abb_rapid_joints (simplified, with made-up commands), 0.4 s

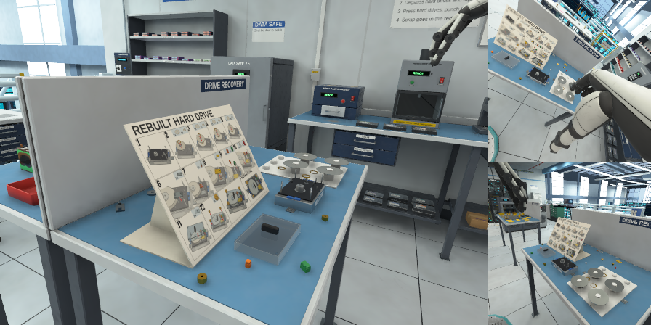R joints 68 -5 98 9 90 -100, 350 -365 414, 0 0 -100, 100 0 0, 136, tips 21 -16 175, 30 148 177, 6 149 178, -18 150 173, -40 147 146. Torso joints 590. Base. Camera 407 606 369, 51 -80 -31, -84 -55 4
MoveAbsJ [67.9,-5.4,97.5,9.0,89.6,-99.6], v10, fine, tool0;
g_MoveTo 136.3;
Set_thumb [21.2,-15.6,175.2];
Set_index [29.9,148.5,177.0];
Set_middle [5.6,149.1,177.9];
Set_ring [-17.8,149.7,172.7];
Set_little [-39.9,147.0,145.9];
Set_torso [590.3];
Set_base [0.0,0.0,0.0];

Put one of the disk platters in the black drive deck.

MoveAbsJ [67.9,-5.5,97.4,8.7,89.8,-99.7], v400, fine, tool0;
Set_thumb [21.2,-15.5,175.3];
Set_base [95.9,4.7,4.1];
